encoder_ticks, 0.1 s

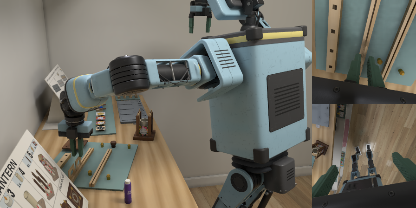R joints 135 23 -81 81 118 -115 67, 417 -113 491, 0 0 -100, 0 -100 0, 110. L joints 65 103 -77 98 95 -65 -48, 266 641 83, 1 0 -100, -67 -74 -1, 14. Torso joints 500. Base. Camera -634 963 578, 76 -57 -31, -60 -80 1
3579,2309,1132,2969,3396,743,2810,110,2788,3221,1167,3158,3131,1309,1503,14,500,0,0,2048

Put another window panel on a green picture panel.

3578,2308,1132,2969,3396,743,2810,110,2784,3216,1162,3152,3130,1318,1501,14,500,0,0,2048
